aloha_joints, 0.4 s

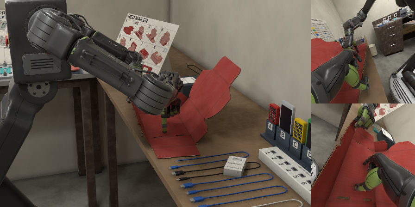R joints 57 33 -85 98 65 -43 -6, 426 -13 817, 0 1 -100, 33 94 1, 49, tips 15 2 124, 15 88 126, 6 44 73, -10 40 64, -21 39 58. L joints 48 58 -80 86 -36 60 92, 356 184 838, -28 -45 -85, -14 89 -43, 34, tips 15 -13 110, 15 -80 111, 6 -44 74, -10 -40 66, -22 -39 59. Torso joints 457. Base. Camera -49 -1480 1471, 27 90 -35, 96 -29 -1
[0.836, 1.018, -1.392, 1.499, -0.626, 1.054, 1.601, 0.35, 0.015, -0.013, 0.110, 0.015, -0.080, 0.111, 0.006, -0.044, 0.074, -0.010, -0.040, 0.066, -0.022, -0.039, 0.059, 1.000, 0.578, -1.488, 1.712, 1.137, -0.755, -0.110, 0.51, 0.015, 0.002, 0.124, 0.015, 0.088, 0.126, 0.006, 0.044, 0.073, -0.010, 0.040, 0.064, -0.021, 0.039, 0.058, 0.457, 0.000, 0.000, 0.000]

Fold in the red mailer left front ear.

[0.895, 0.936, -1.387, 1.434, -0.634, 1.065, 1.669, 0.23, 0.016, -0.023, 0.107, 0.016, -0.071, 0.107, 0.006, -0.044, 0.072, -0.010, -0.040, 0.065, -0.021, -0.039, 0.058, 0.982, 0.573, -1.501, 1.689, 1.130, -0.743, -0.121, 0.56, 0.015, 0.000, 0.124, 0.015, 0.094, 0.126, 0.006, 0.044, 0.072, -0.010, 0.040, 0.064, -0.021, 0.039, 0.057, 0.456, 0.000, 0.000, 0.000]
